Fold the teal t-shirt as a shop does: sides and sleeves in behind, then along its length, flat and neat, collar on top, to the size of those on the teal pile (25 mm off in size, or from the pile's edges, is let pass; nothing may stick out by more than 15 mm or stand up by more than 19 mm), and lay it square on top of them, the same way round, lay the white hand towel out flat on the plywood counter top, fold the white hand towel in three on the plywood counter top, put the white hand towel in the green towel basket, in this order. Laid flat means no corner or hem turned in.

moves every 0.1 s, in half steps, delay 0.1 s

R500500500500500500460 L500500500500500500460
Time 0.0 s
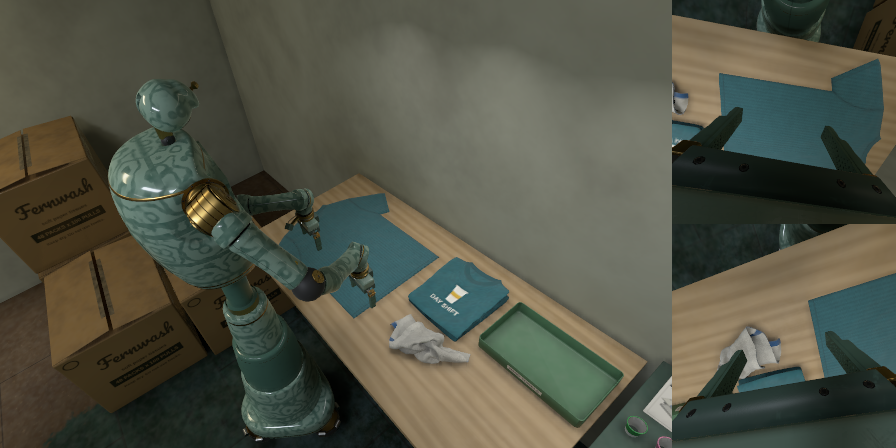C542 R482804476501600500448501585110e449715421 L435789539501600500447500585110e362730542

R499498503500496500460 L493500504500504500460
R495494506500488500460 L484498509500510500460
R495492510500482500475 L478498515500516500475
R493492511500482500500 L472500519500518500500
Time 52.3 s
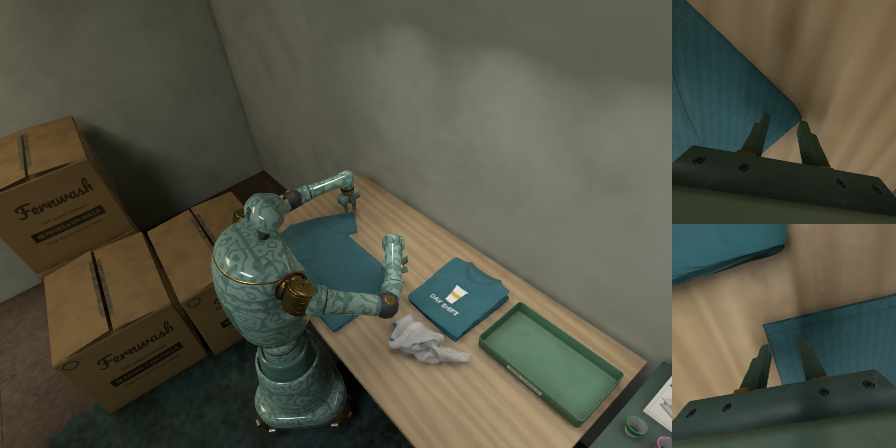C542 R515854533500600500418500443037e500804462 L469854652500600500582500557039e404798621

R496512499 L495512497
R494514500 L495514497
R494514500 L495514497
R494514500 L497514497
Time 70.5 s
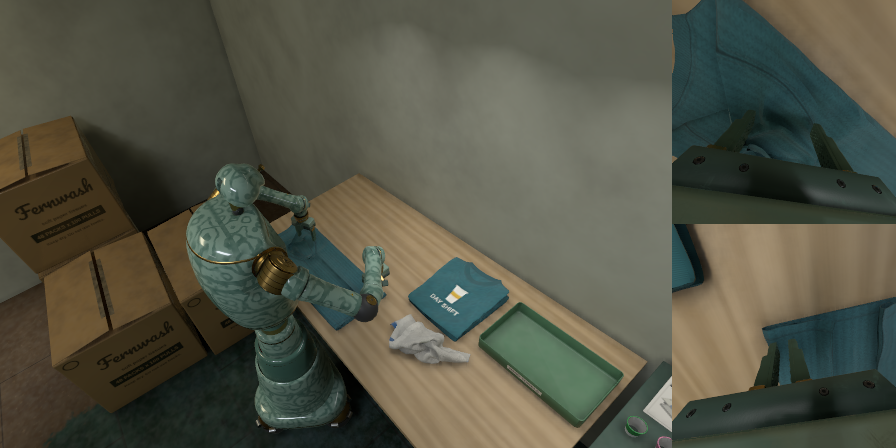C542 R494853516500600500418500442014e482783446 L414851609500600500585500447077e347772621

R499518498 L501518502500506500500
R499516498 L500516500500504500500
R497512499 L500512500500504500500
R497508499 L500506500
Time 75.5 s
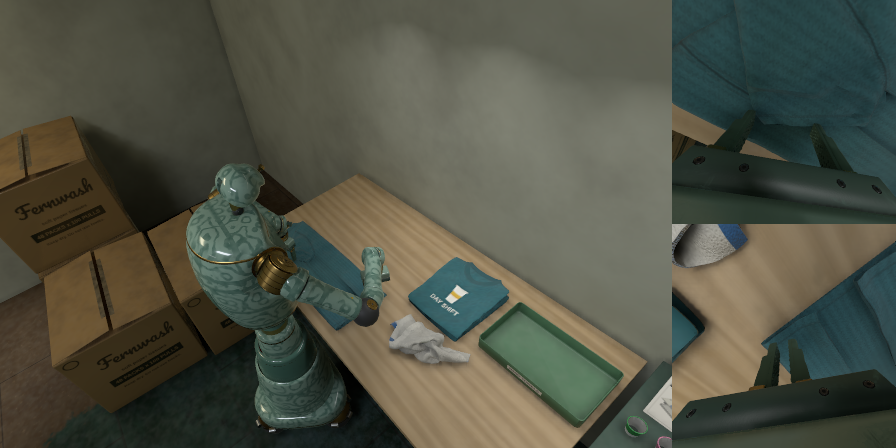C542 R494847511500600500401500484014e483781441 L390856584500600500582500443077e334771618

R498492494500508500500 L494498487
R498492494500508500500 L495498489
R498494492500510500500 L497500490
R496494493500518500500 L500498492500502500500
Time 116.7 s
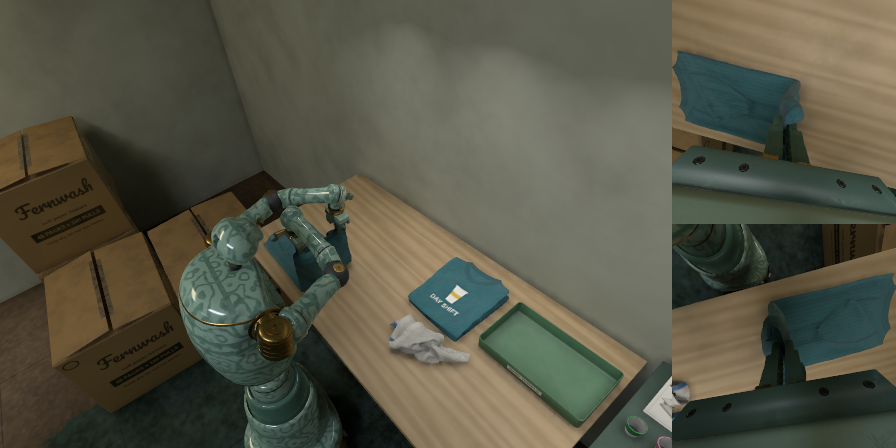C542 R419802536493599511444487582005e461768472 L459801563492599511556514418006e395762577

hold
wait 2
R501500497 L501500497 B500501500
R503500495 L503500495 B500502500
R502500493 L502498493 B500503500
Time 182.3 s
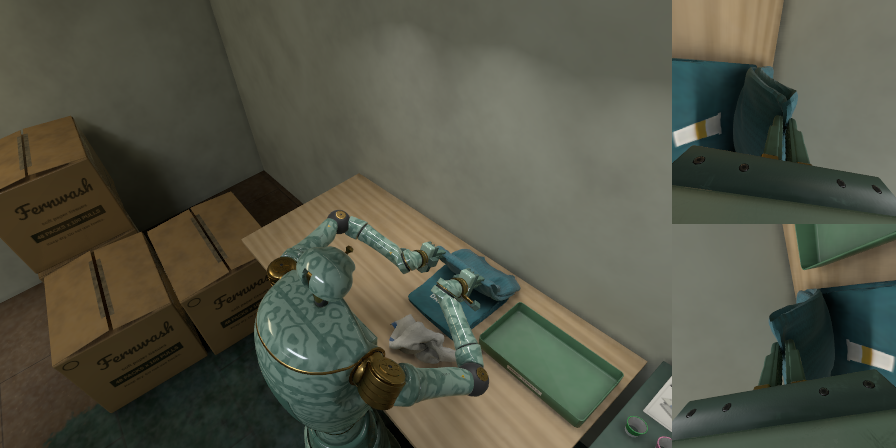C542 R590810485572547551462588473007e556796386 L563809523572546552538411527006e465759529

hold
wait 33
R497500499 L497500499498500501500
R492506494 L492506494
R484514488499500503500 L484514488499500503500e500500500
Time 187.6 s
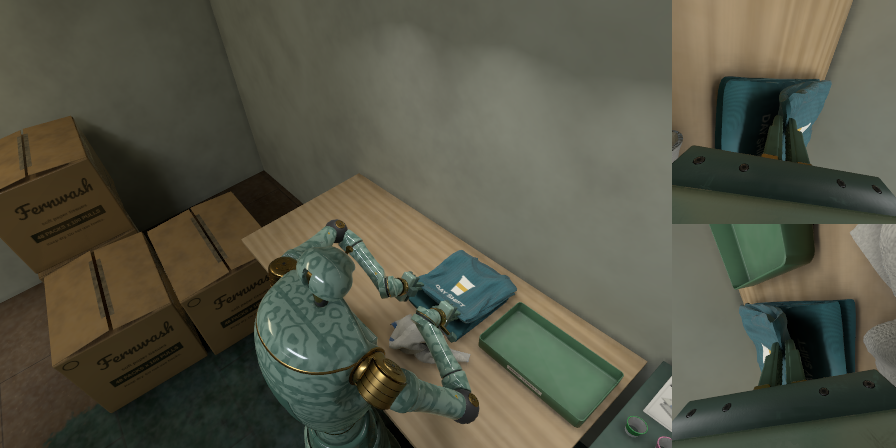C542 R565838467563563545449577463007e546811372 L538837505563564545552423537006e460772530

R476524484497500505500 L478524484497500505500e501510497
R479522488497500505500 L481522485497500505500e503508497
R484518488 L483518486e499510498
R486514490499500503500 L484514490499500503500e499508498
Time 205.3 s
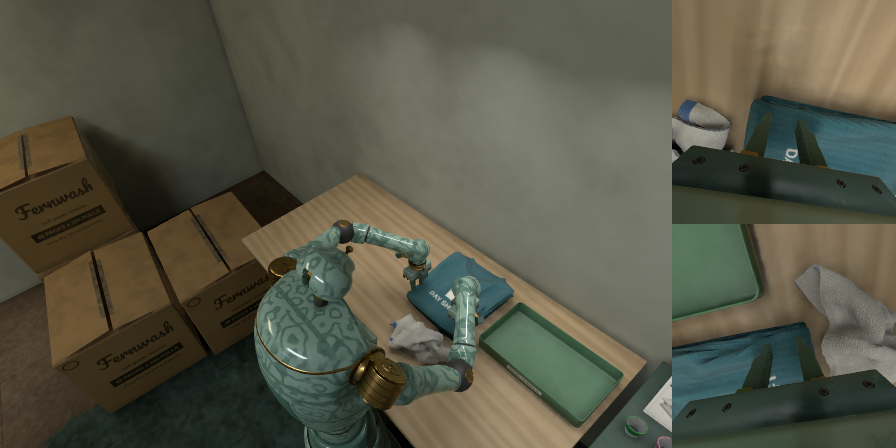C542 R569841460500600500419500442034e548803393 L535841511500600500581500558034e467768526

R511492507 L509492508
R521496514502500499500 L519496515
R535496525503500497500 L533496525501500497500
R548496533 L544496533
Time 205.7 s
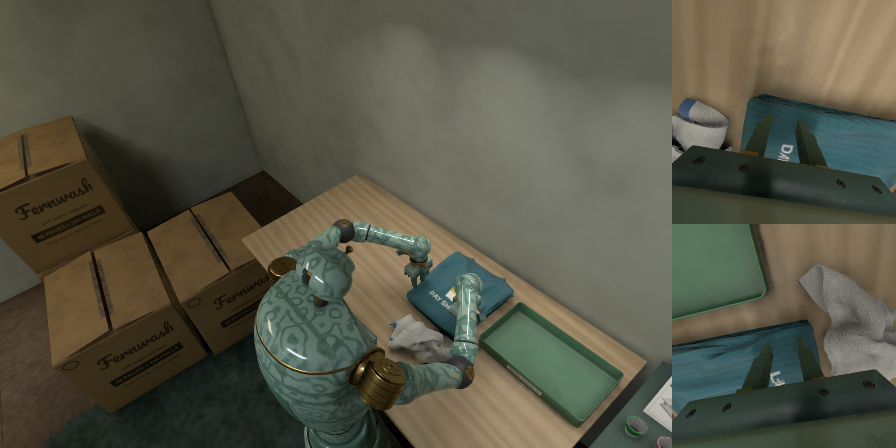C542 R572840462500600501419501442034e548801397 L539840513500600500581500558034e470769524

R551496537501500497500 L547498538501500497500
R550496535503500495500 L547498538503500497500
R540498527 L539496530
R527498519503500495500 L527496519
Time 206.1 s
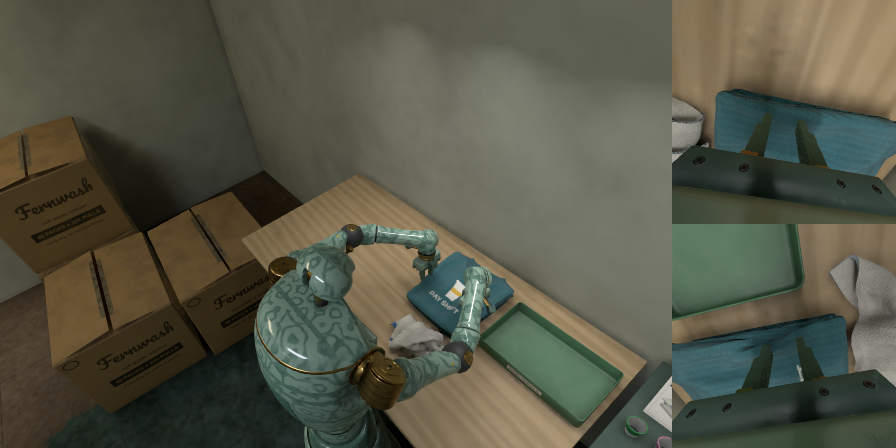C542 R583839470502600502419503442034e549792406 L549839521502600501581498559034e478770516

R514502510 L512502511
R505506503 L503508503501500497500
R500512500502500499500 L500514500
R499520498 L497518499
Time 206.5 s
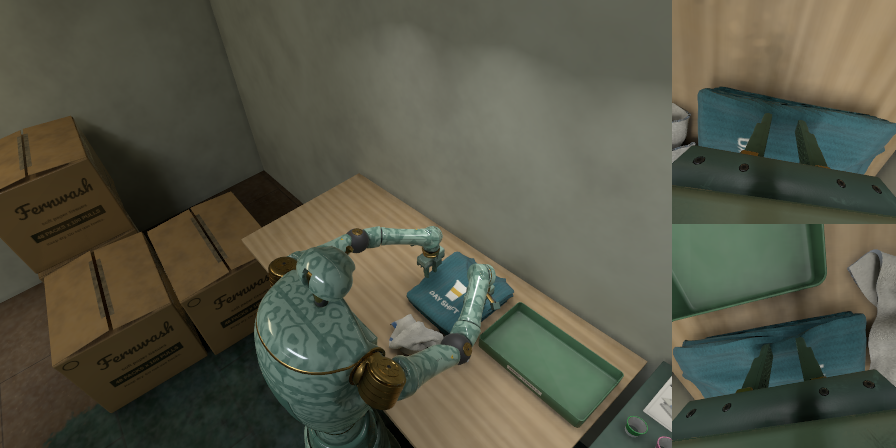C542 R586840472504600503419505442034e548791408 L551840523503600501581497559034e479771513

R499526498 L499524498
R498530501 L500530500
R498534501 L499534498
R499534498 L499532498
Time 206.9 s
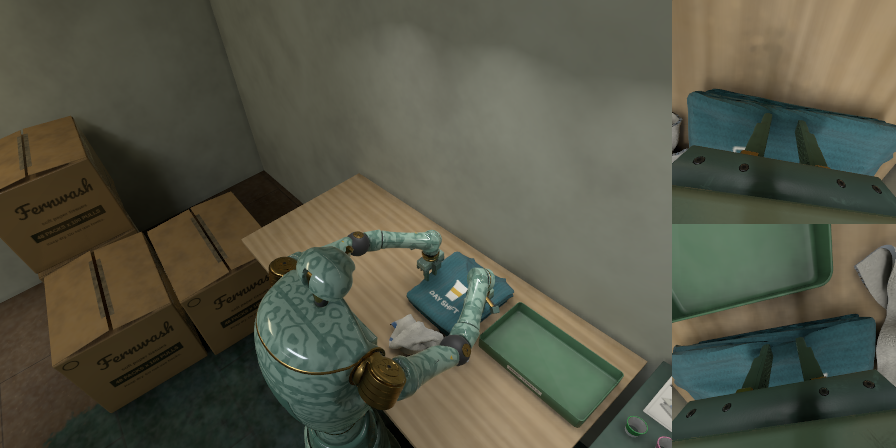C542 R586846472504600503419505442033e547793408 L551847523503600501581497559034e481775510

R499520498 L500520500
hold
hold
hold
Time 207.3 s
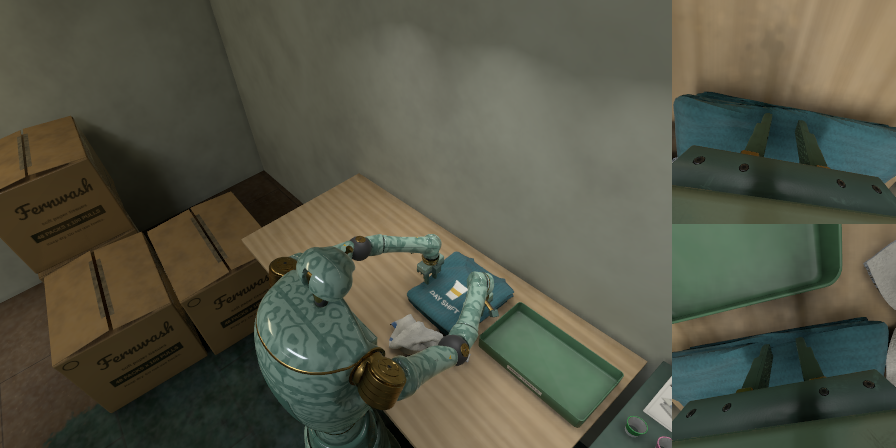C542 R586850472504600503419505442033e547793408 L551850523503600502581497559034e481776509

hold
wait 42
R500504500 L497504499
R500508500 L497506499
L500506500
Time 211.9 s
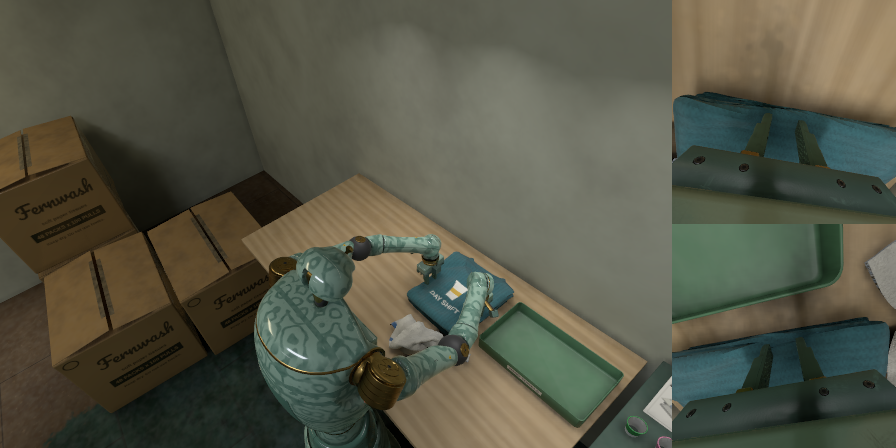C542 R586851472504600503419505442033e546793408 L551851523503600502581497559034e481777509

hold
hold
hold
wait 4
R497488499500500500490 L497488499500502500490
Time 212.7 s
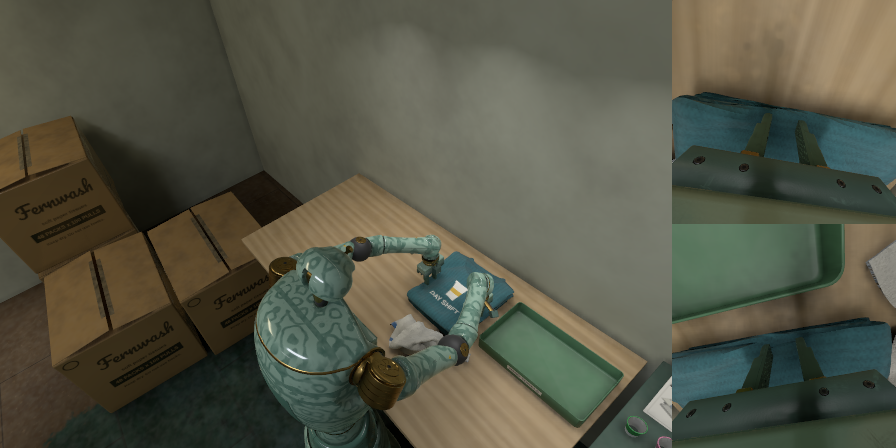C542 R586851472504600503419505442033e546793408 L551851523503600502581497559034e481777508

R497476499500500500490 L497474499500502500490
R500466500500500500490 L500466500502500499490
R500460500500500500490 L500460500502500499490
R500454500499500498490 L498454501500500500490e494470521
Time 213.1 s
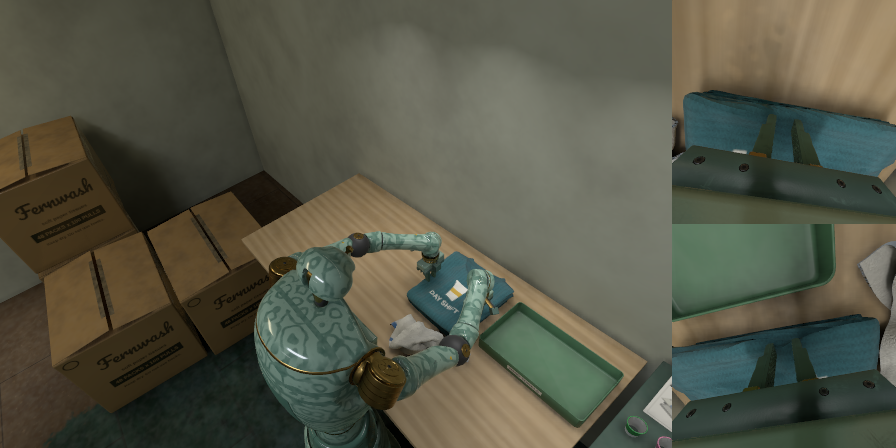C542 R586844472504600503419505442013e548793408 L551844523503600503581496558014e479773513

R497452499 L497452499
R494448495 L492448500
R491446492499498503500 L485446500499500503500
R483446486 L473446502
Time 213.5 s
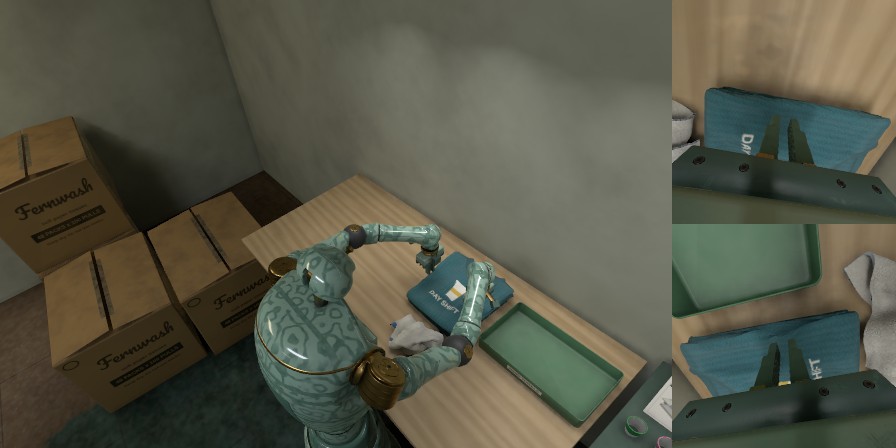C542 R585833471504600503419505442013e549791407 L549833523503600502581497558013e477767518

R477446480497500503500 L463446503499500503500
R470446472 L449446505
R465444467499500503500e532486461 L440446508499500503500
R460450464e548464445 L435450507
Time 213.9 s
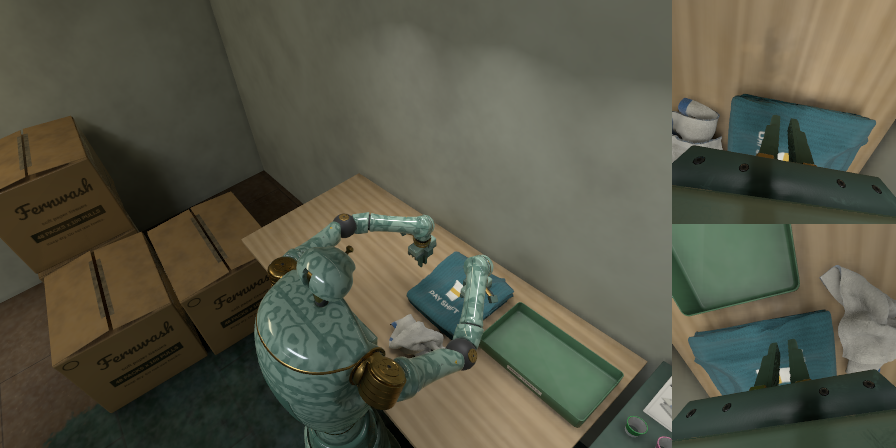C542 R579821466503600502419504441013e553790401 L539821525502600502582498558013e466760528

R457454461497500505500e551450442 L433454506497500503500
R456458459e546444446 L431458507
R458464461497500505500e537444451 L433462508
R462468464e527454460 L440468508
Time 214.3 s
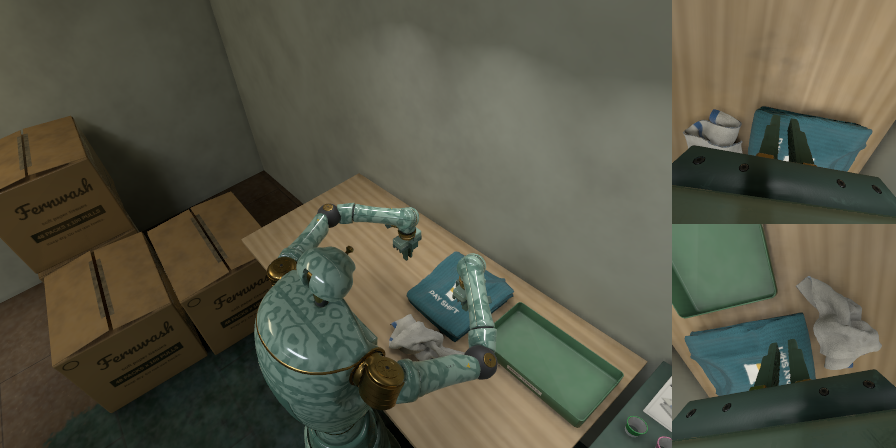C542 R570812458502600501419502441013e563779389 L525812526501600501582499558013e453753536

R468474470497502503500 L449476505499500503500
R482486483 L471486503
R494496494499500503500
hold
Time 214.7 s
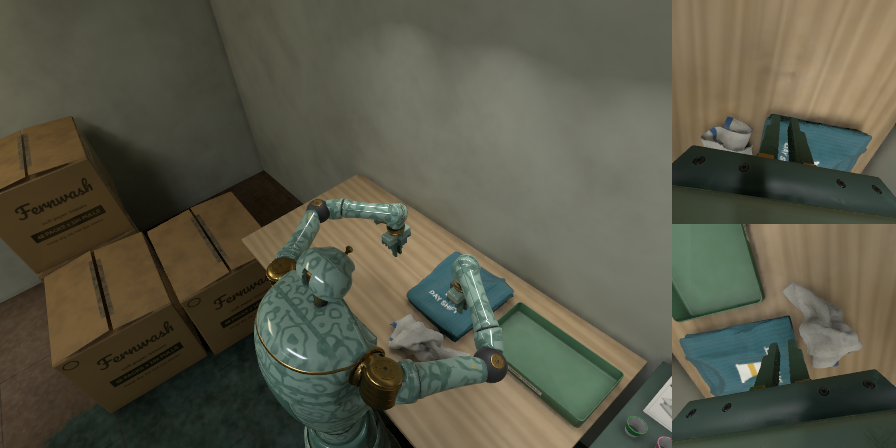C542 R565808454501600500419501442013e566775385 L518808527500600501582499558013e447751539

R500500500
L497500499
R498510501e508486493 L497510499e501508502
R500526500e520480490 L500526500e502530506
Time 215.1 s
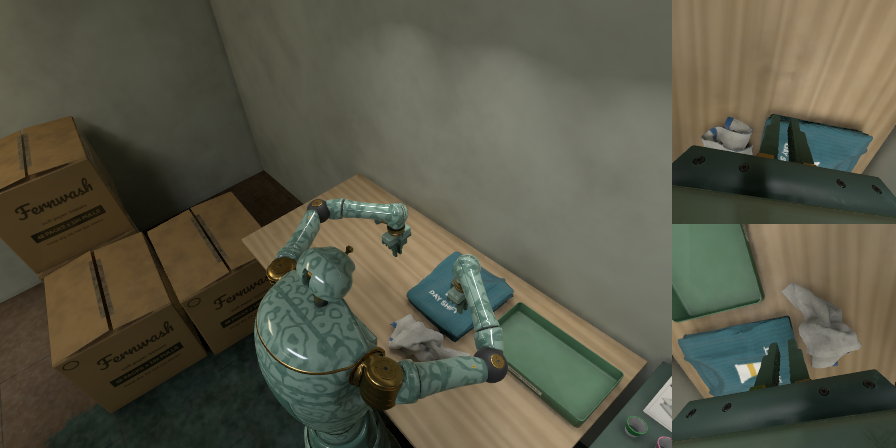C542 R565810454500600500419500442013e566774384 L518809527500600501582500558013e447752539

R502542499e524490488 L501542502498500501500e503550510
R502552499501500502500e520504492 L501552502e504558511
R500550500e517512495 L500552500e503556510
R497542499e515516500 L499544498e503548510
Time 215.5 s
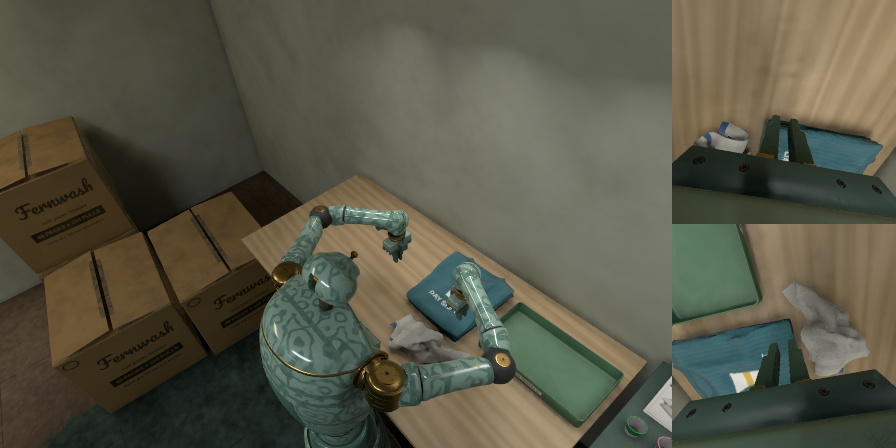C542 R566820454500600500419500442013e571774382 L518820527499600500582501558013e447764541

R499536498e515516500 L499536498e503542510
R500534500e515514500 L499534498e501542510
R498528501e515510500 L497528499e501538510
R497514499e513500500 Le501524510
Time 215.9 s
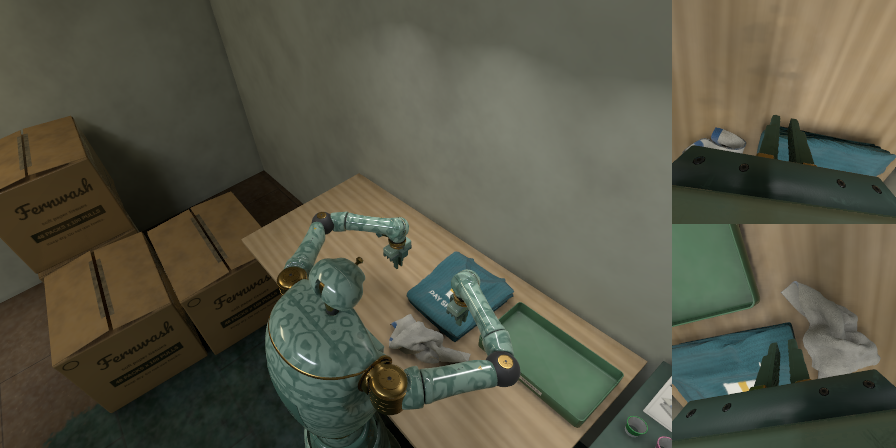C542 R565828454500600500419500442013e574777382 L518828527500600500582501558013e448773543

Re506492500 L497500499502500499500
R497496499
R497496499
L500502500
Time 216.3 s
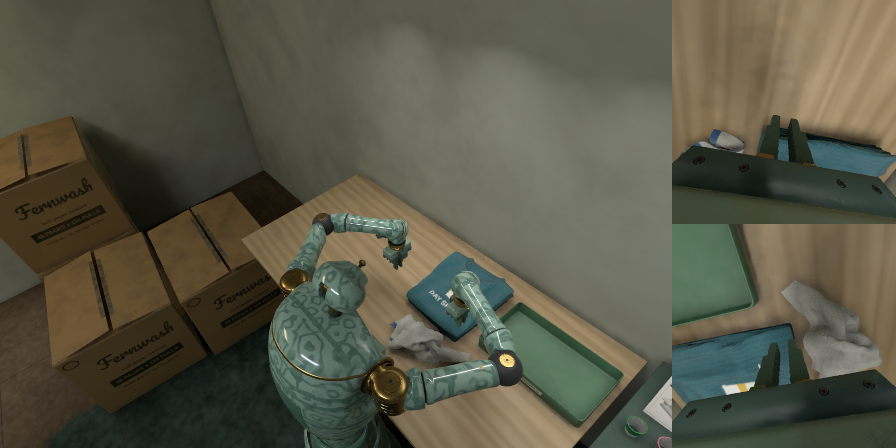C542 R565828454500600500419500442013e575776382 L518828527500600501582500558013e448774544

hold
R515502508501500497500 L514500506501500497500
R538500520506500492500 L534498517504500492500
R555500529507500489500 L552500526507500489500
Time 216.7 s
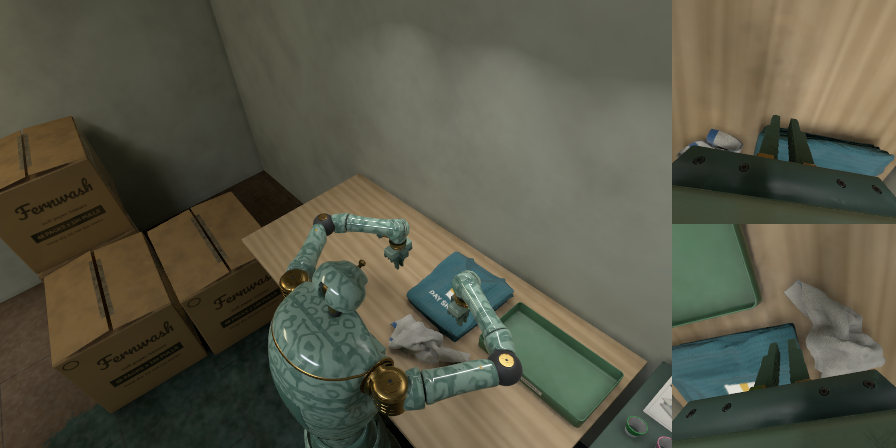C542 R569828456502600502419503442013e574777383 L522828529502600502582497558013e450774543

R567502534509500487500 L562502531509500489500
R573504538510500486500 L567504534510500486500
R576502541512500486500 L572504536510500484500
R580504542512500484500 L577504539512500484500
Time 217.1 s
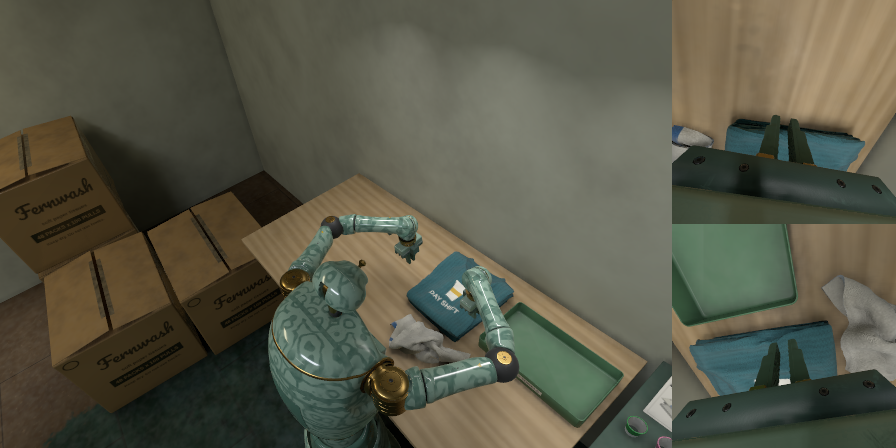C542 R585829464511599509420514442013e574780388 L536829537512599508581486557013e458777540

R583506544513500481500 L577504539513500481500
R580508542514500479500 L577506539515500481500
R578508541514500479500 L574508538514500479500
R573508540516500478500 L569510535516500478500
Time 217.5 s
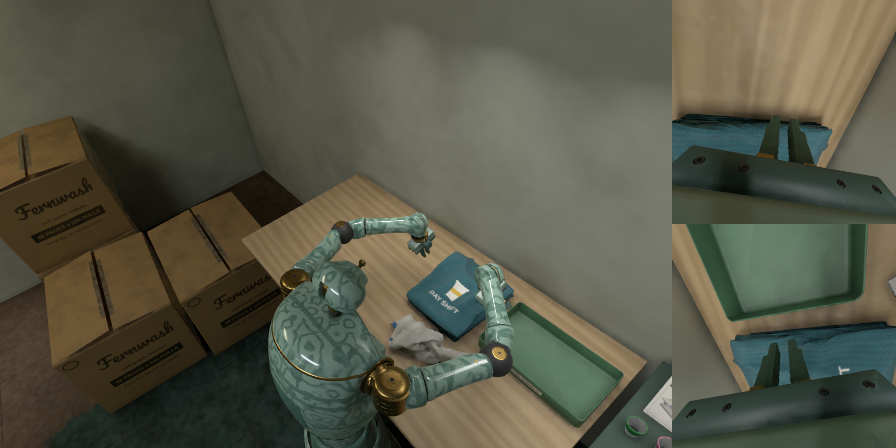C542 R603831473525595518423530444013e572784394 L553830545525595517578470556013e467781535

R571510539516500476500 L565512534516500478500
R563512533516500476500 L559512530516500478500
R551514528516500478500 L551514524516502478500
R543514524516500478500 L542514521516502478500
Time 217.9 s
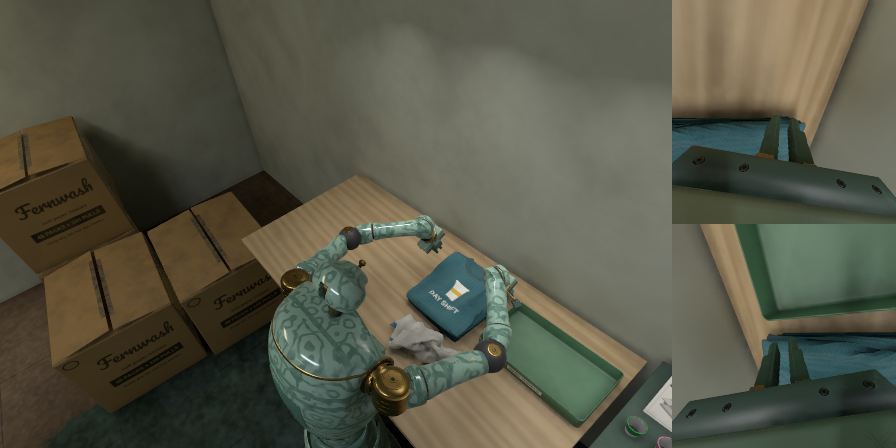C542 R617834481539588528429548449013e570788398 L567834552539588528572453551013e473785530

R533514519516500478500 L534514515514500479500
R524516516512500484500 L526516511511500482500
R516520512506500492500 L519520509507500489500
R511526509 L513526507
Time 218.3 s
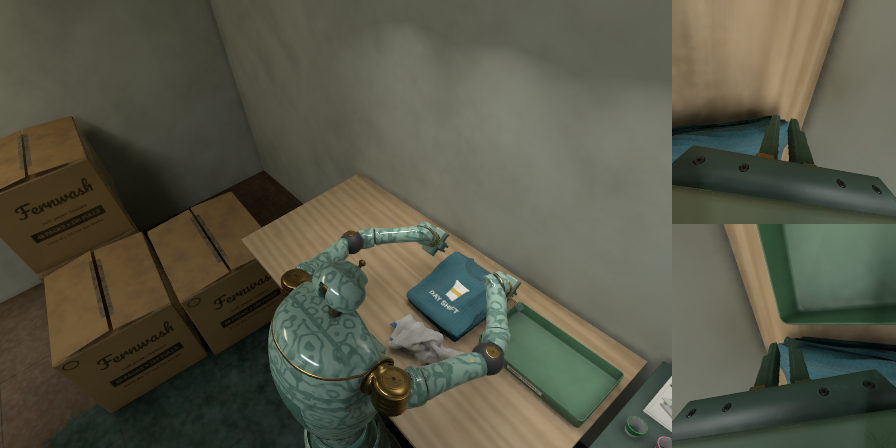C542 R623838485549580534435560453013e569792399 L573838555549580534565441547013e474789529

R510532505501500497500 L510530505
R508532504 L508532504
R504532505 L507532502
R501530504 L503528501
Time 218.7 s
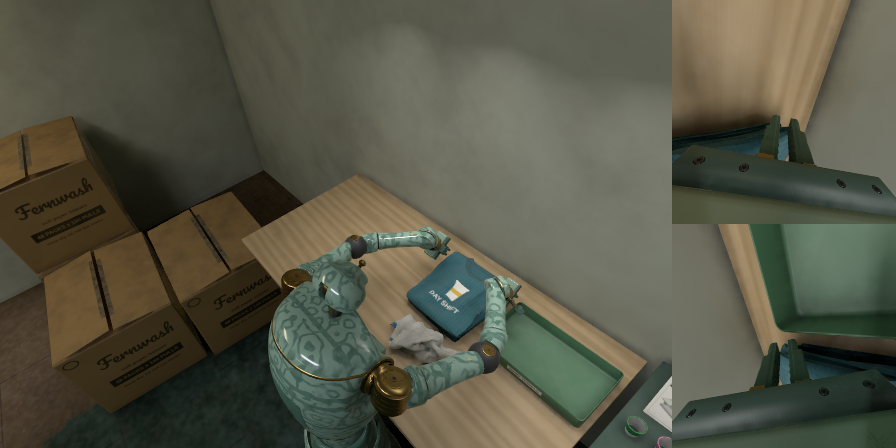C542 R625845486549580535435560453013e567795402 L575845556549580535565440547013e477792525

R499526503 L502526499
R500516500 L500518500
R500506500
hold
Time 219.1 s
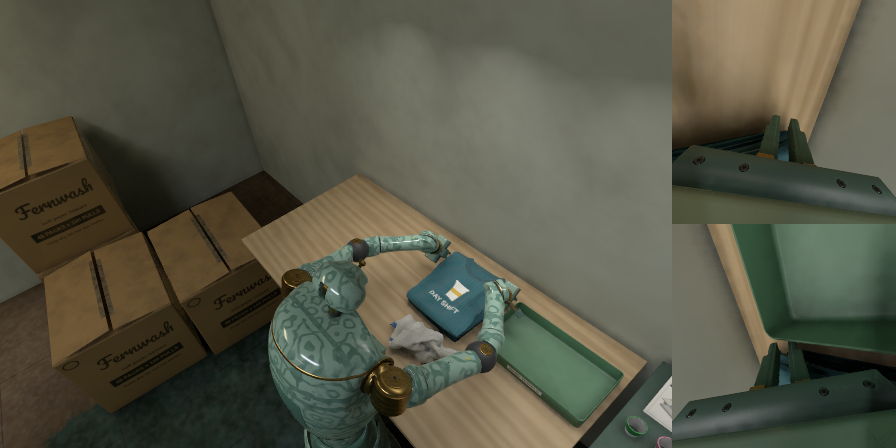C542 R625849486549580535435560454013e566797403 L575849556549580535565440547013e478794524

hold
hold
R497500503 L501498496
R492500507 L503498491
R489500512 L507498487
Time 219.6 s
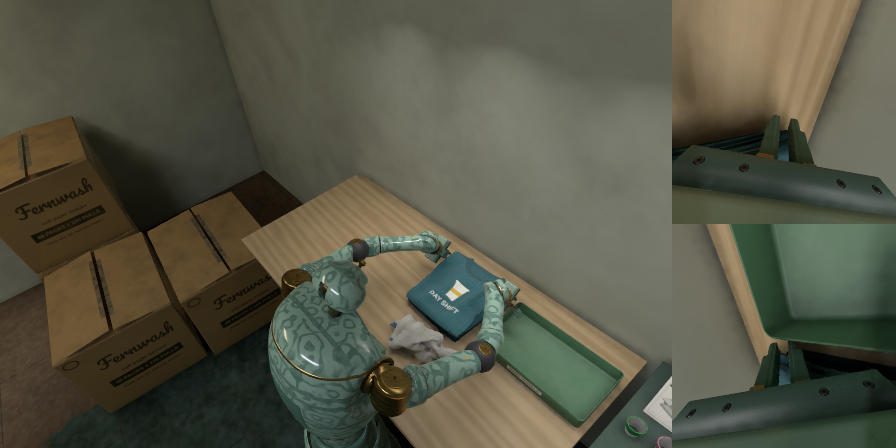C542 R624849487549580535435560453013e565797404 L576849555549580535565440547013e478794523

R488500514 L507496487
R488500514 L507496487
R489500512 L507498487e508492493
R491500511 L507498487
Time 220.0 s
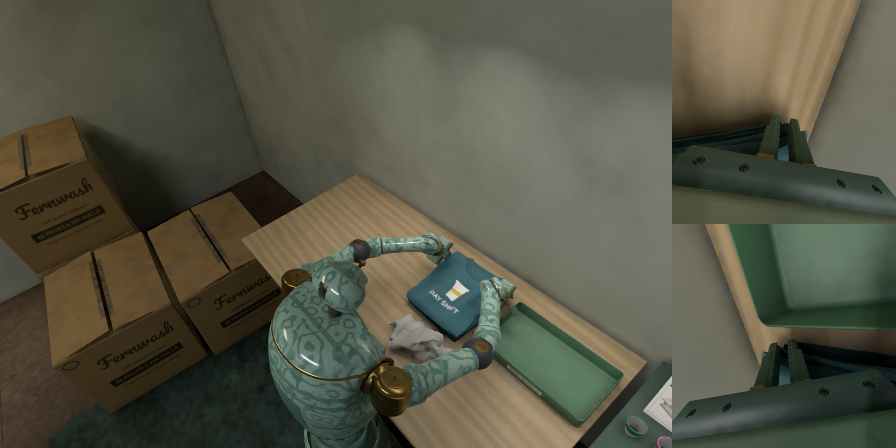C542 R622850490549580535435560454013e564797406 L577849552549580535565440547013e480794522

R490500509 L505496490
R495500504501500502500 L502498493
hold
R498498501
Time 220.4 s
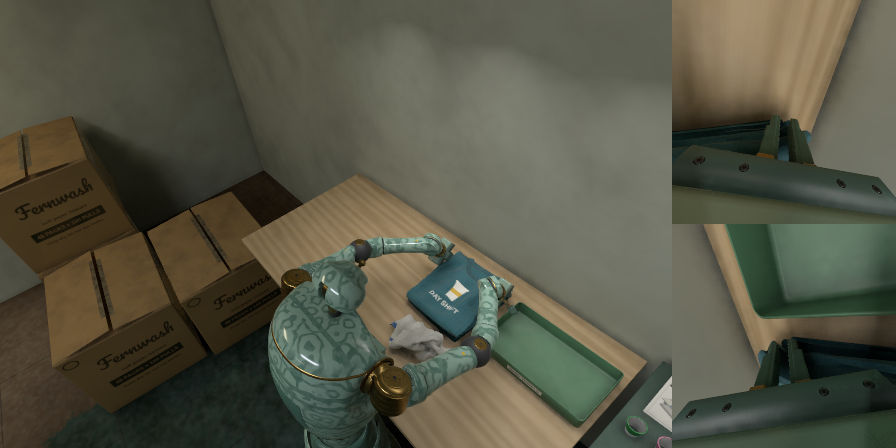C542 R621850492549580535435560454013e563797408 L578848551549580535565440547013e481793521

R498498501
hold
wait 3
R505496488 L492498509
R512496477 L484498517
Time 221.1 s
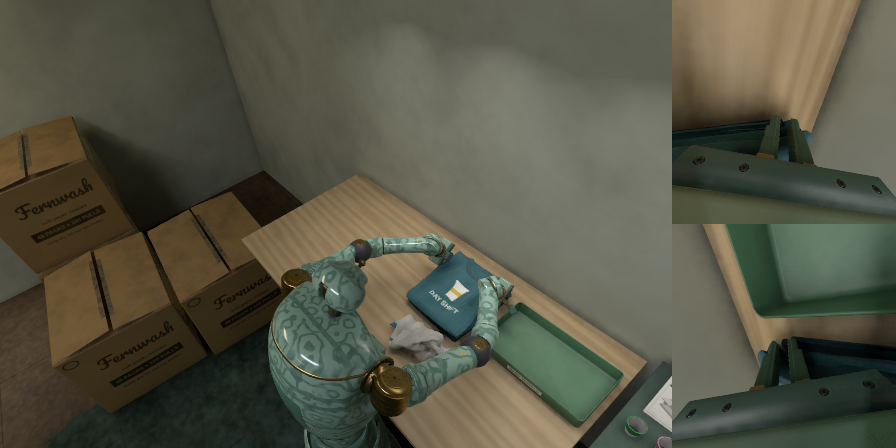C542 R621850492549580535435560454013e564797407 L578848551549580535565440547013e480793522

R513496475 L482498516
R508498479 L485498511
R502498480 L485498505
R493498485498498501500 L484498495499500503500
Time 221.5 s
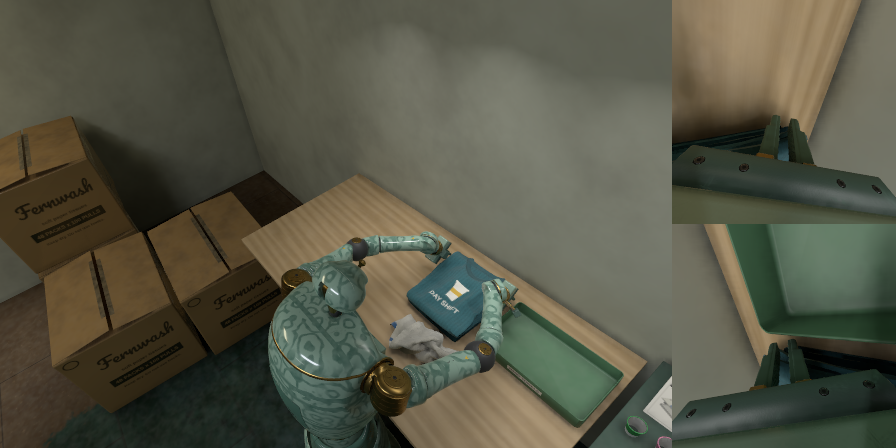C542 R623850487549580535435560454013e566797402 L575848554549580535565440547013e476793525

R481498481497498503500e512494477 L474500485497500505500
R467500475495500506500 L464500478495498506500
R460500471496500508500 L455500470495498506500
R453502469494500508500 L454500466495500506500
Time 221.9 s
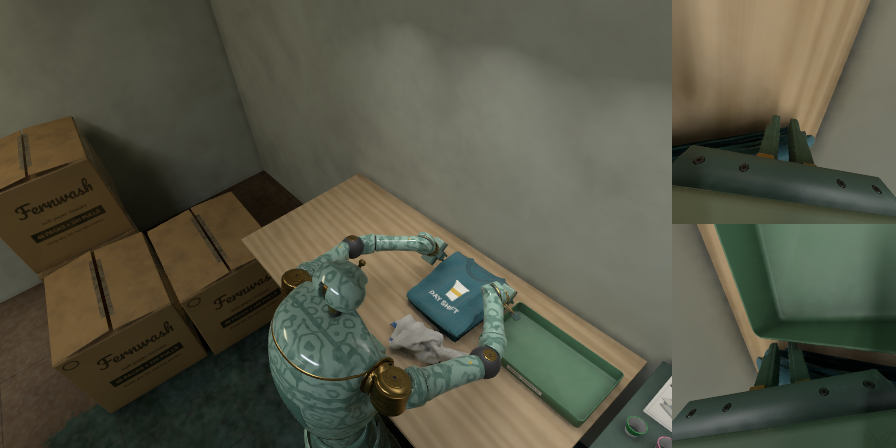C542 R618850482546582533434557452013e568797395 L568848551546582533567443548013e470793530

R455500470494500508500 L459500469494500508500
R460500473495500506500 L466500471494500508500
R471500482495500506500 L478498477495500506500
R482498491 L489500485
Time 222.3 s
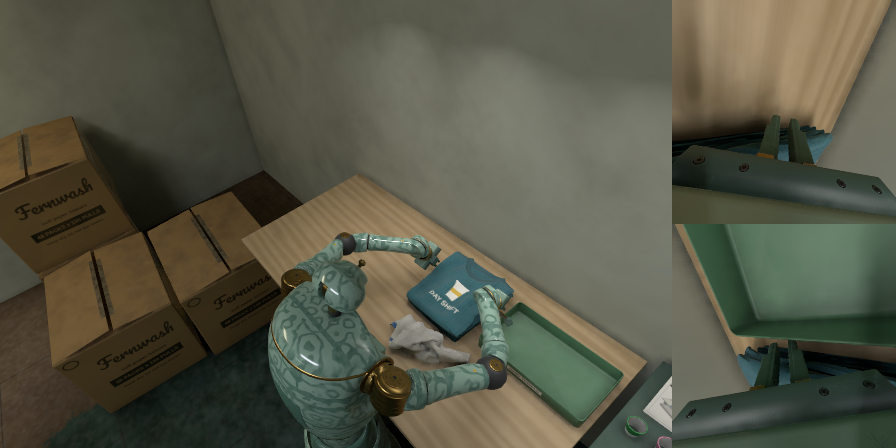C542 R609850476542585530431552450013e570797389 L560849544542586530569448550013e465793534

R487498500499500503500 L496500489499500503500
R487500504 L500500487
R486498509 L504498486
R487498512 L506498486
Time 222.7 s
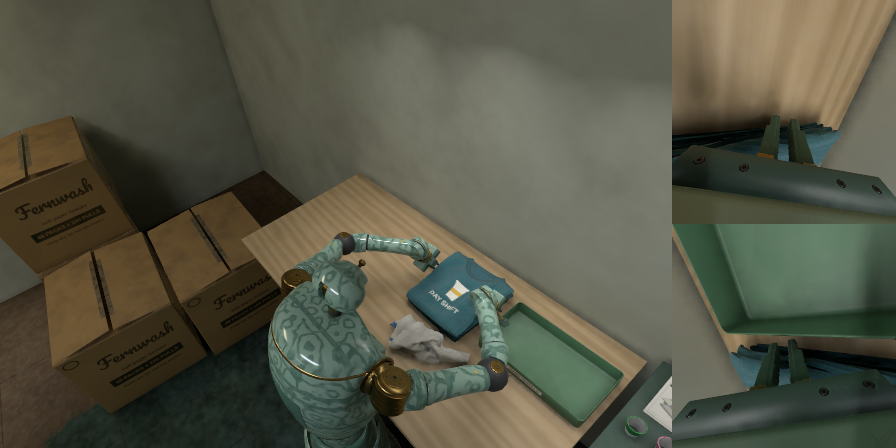C542 R606850476541586530430550449013e570797389 L560849541541586530570450551013e466793533

R486498517 L508498485
R486498517 L509498487
R491498511 L503498491
hold
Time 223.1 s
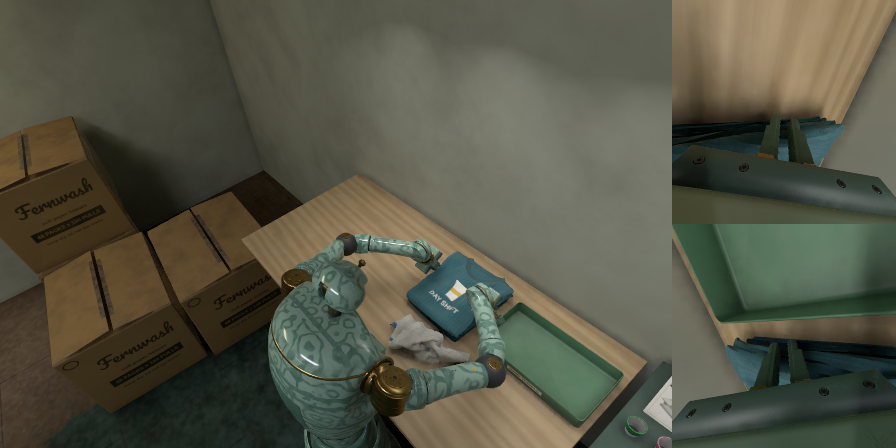C542 R603850479541586529430550449013e569797392 L561849538541587530570450551013e468793532

hold
hold
hold
R507496487 L494498508
R516494478500502500500 L488496516
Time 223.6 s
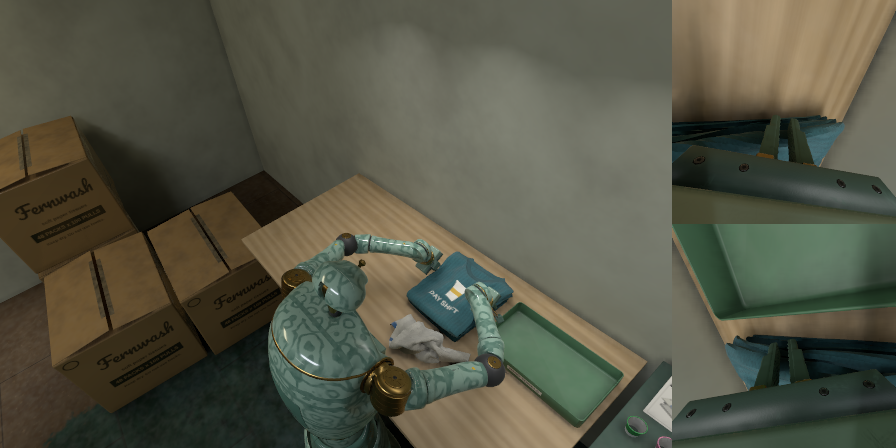C542 R604850479541586529430550449013e569797391 L561849539541587530570450551013e467793533

R514488479 L486490517
R510478484 L486482515
R503460489 L486464510e486476515
R495442491499500503500 L487446504498502501500e486466517
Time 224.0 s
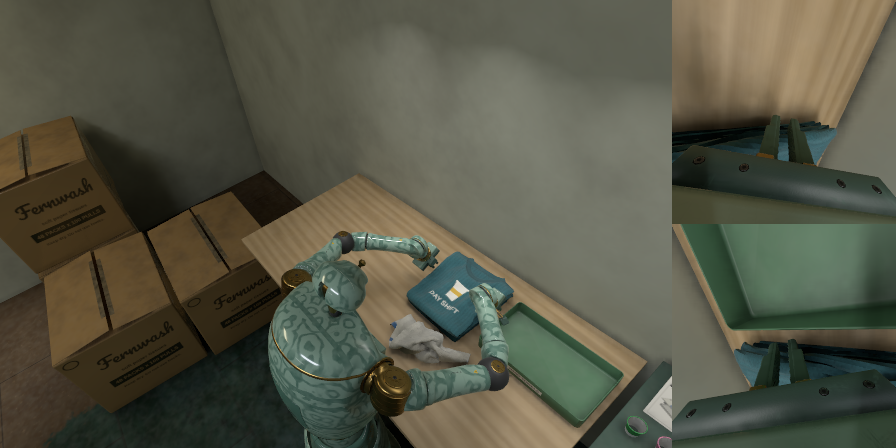C542 R606845475541586529430551450013e571795388 L558844542541586530570450551013e464791535

R489432491e510460493 L484436501
R484430490497500505500 L479432500497500505500
R479436486491500511500 L472436496491498511500
R469444482485500519500 L467444489487500519500
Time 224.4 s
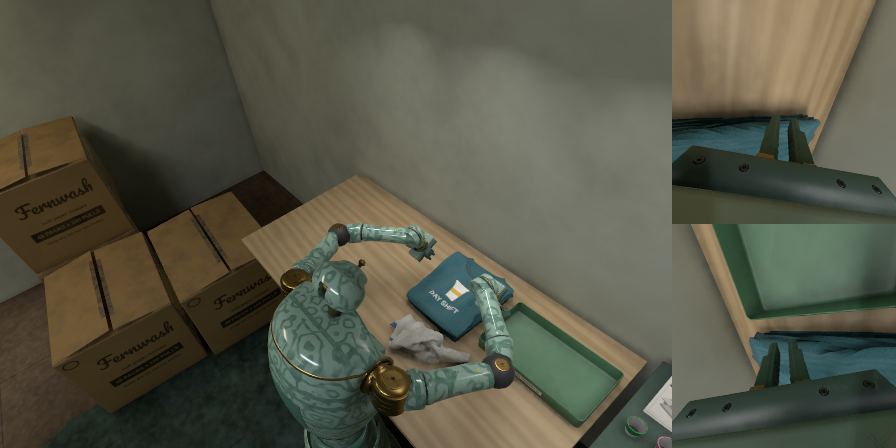C542 R603830473537589527427545448013e573786387 L553830542537589526572454552013e461782538

R458446479484500522500 L458448486484500522500
R447450472484500522500 L449452482484500522500
R439454466484500522500 L441454478484500522500
R434458464484500522500 L435458474484500524500
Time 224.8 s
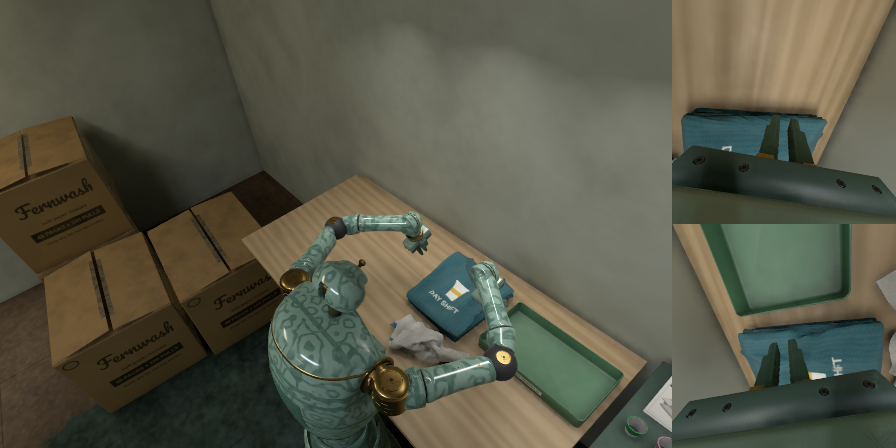C542 R592819467522596516422527444013e574777387 L543820538523596515578472556013e459774540

R428464464486500521500 L432466471486498521500
R426470462485500519500 L432470469487498519500
R427476462486500517500 L434476470487500519500
R431482465488500516500 L437480471489500518500
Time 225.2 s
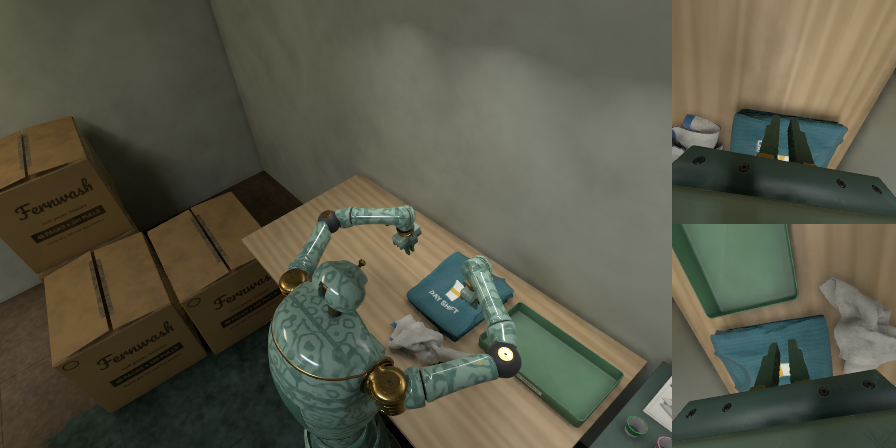C542 R577813459509599506419511442013e574769385 L528813532509599506581489558013e453767542

R436488468490500516500 L443484472490500516500
R446490473491500513500 L451490476491500511500
R467494483 L471494486494500508500
R490498495497500503500 L488498495
